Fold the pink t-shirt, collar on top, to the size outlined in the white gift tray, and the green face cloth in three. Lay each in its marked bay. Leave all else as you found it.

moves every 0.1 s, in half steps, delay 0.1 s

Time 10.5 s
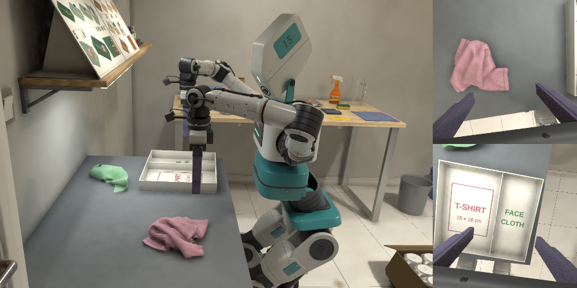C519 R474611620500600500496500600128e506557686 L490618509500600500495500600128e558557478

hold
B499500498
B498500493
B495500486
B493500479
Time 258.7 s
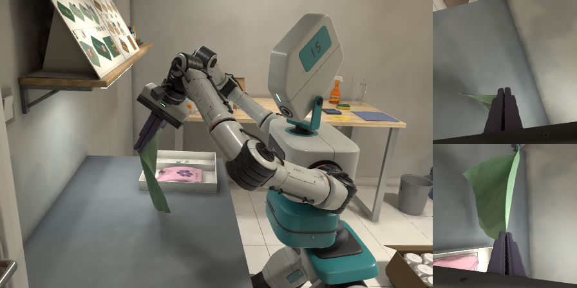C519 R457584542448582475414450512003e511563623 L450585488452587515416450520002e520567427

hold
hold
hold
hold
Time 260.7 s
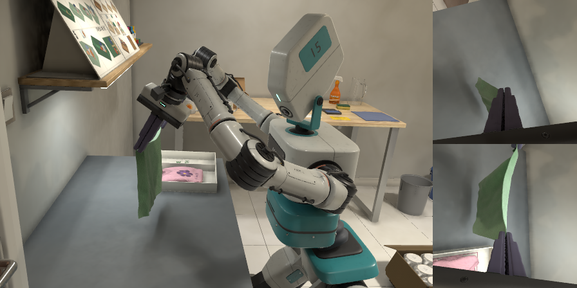C519 R457584542448582475414450512003e511563623 L450585488452587515416450520002e520567427

hold
hold
hold
hold
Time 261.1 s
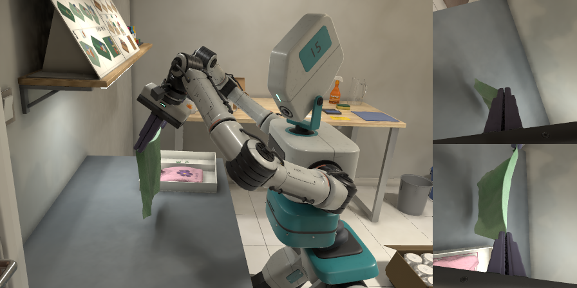C519 R457584542448582475414450512003e511563623 L450585488452587515416450520002e520567427

hold
hold
hold
hold
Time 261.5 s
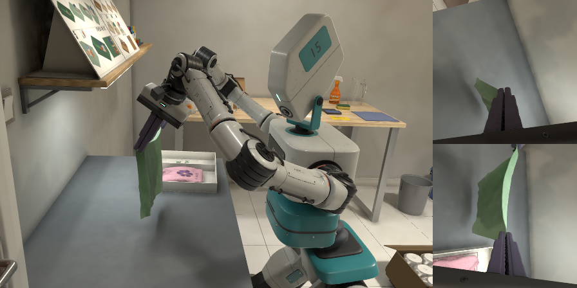C519 R457584542448582475414450512003e511563623 L450585488452587515416450520002e520567427

hold
hold
hold
hold
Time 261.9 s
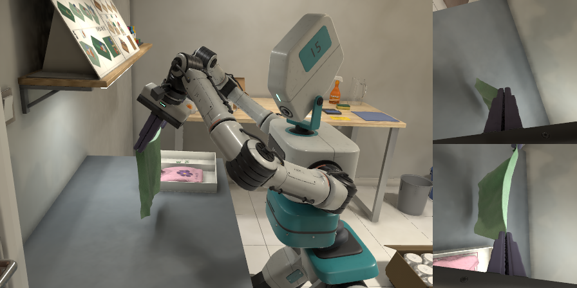C519 R457584542448582475414450512003e511563623 L450585488452587515416450520002e520567427

hold
hold
hold
hold
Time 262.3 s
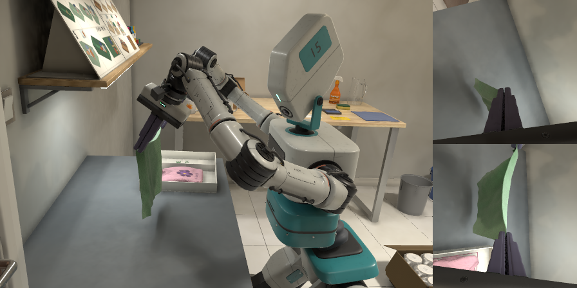C519 R457584542448582475414450512003e511563623 L450585488452587515416450520002e520567427

hold
hold
hold
hold
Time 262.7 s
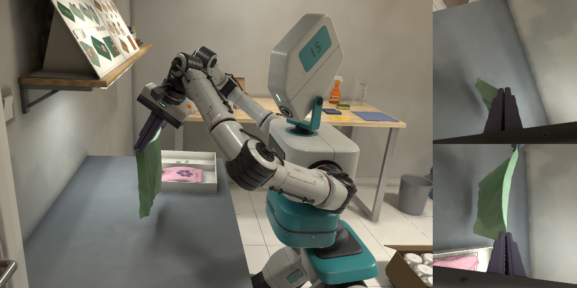C519 R457584542448582475414450512003e511563623 L450585488452587515416450520002e520567427

hold
hold
hold
hold
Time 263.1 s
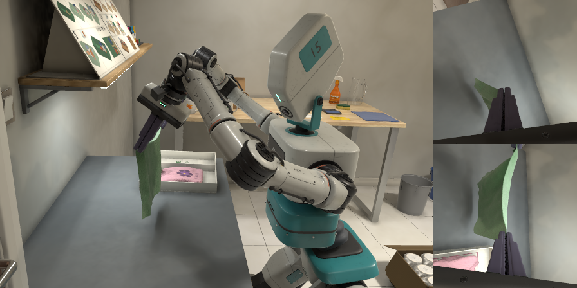C519 R457584542448582475414450512003e511563623 L450585488452587515416450520002e520567427

hold
hold
hold
hold
hold
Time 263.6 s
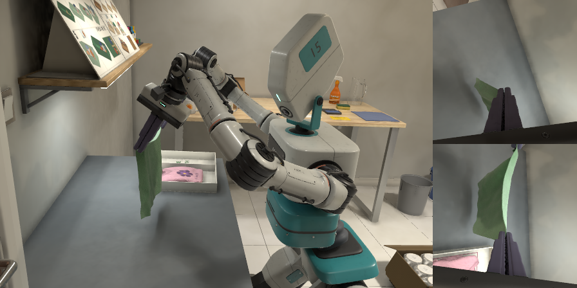C519 R457584542448582475414450512003e511563623 L450585488452587515416450520002e520567427

R496502501502500502504 L494500501502500502504
R487502501501500504500 L487502503503500505500
R477504503502500509500 L478506505504500509500
R471508504501500513500 L472508508506500511500e502508490
R469510503501500515500 L470508508505500513500
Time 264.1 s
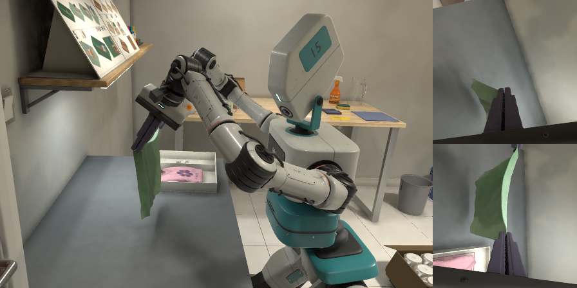C519 R454585543446581476416447511003e511564623 L448585488449584517418447519002e520569426

R471510504503500515500 L470510506505500513500
R471512504503498515500 L471514504505500513500
R471514504501500515500 L471514504505500513500
R472518504501500513500e502508511 L472516506503500513500
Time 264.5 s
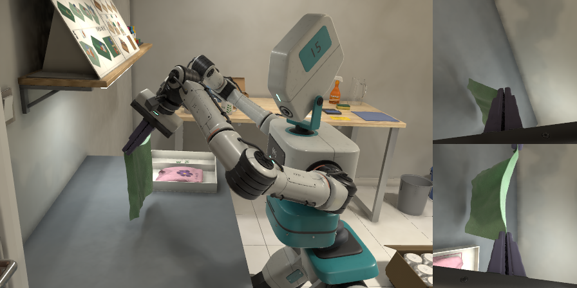C519 R448587543437575477422438510002e511566625 L441588490441578520423438517002e520572424

R475518503502500511500 L474518505504500511500
R481514502502500509500 L481516502502500509500
R487512501501500506500 L487512501501500506500
L494504501
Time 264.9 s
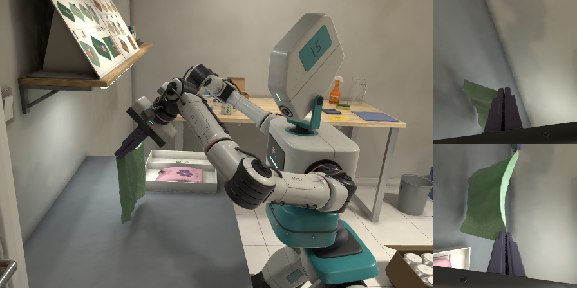C519 R442591544432569478428432509002e510568626 L436591490435573521429432516002e520575422

R498502502
hold
hold
hold
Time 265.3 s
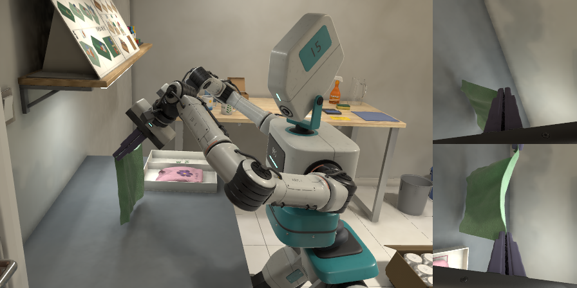C519 R441592544431568478429431509002e510569627 L435592490434572521430431516002e520576422

R504500501 L502502500
R506504499 L506504499
R511508498 L513510499
R517514498500500498500 L517514498500500498500
R523518497 L524518495501500496500
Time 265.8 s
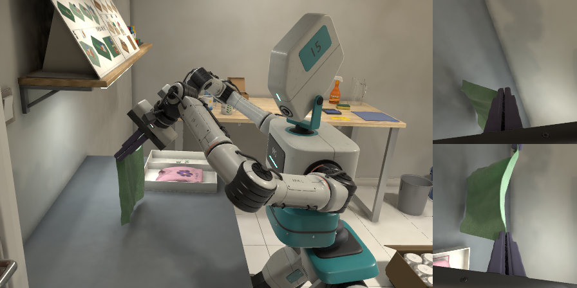C519 R443593544431568478429431509002e511569627 L436593490434572521430431516002e520577421

R529522496499500496500 L529520496499500496500
R536526496499500496500 L534526495499500496500
R540530494499500494500 L538530494499500494500
R541530493500500492500 L541530493498500491500
